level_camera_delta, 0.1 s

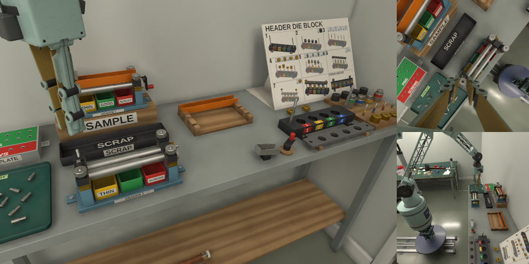R -250 289 467, 1 100 0, 80 -1 -60, 23. Base. Camera 472, 2 56 83, 100 -3 0

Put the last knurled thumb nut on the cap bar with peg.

R498506500500499501491 B500500500
